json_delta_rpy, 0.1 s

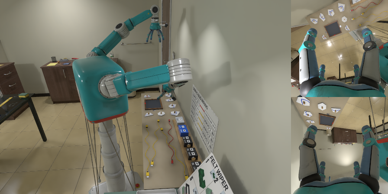R 399 -120 376, -1 80 -60, -66 45 60, 126, tips 0 -73 123, 72 0 123, 0 72 123, -72 0 123. L 530 217 652, 0 0 -100, 0 -100 0, 126, tips 0 73 123, 73 0 123, 0 -73 123, -73 0 123. Base. Camera -162 -1034 868, 38 81 -45, 90 -44 -4

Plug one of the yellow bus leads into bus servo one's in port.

{"right": {"position": {"x": 0.7, "y": -10.4, "z": -19.6}, "rotation": {"roll": -0.9, "pitch": -2.3, "yaw": -2.8}}}
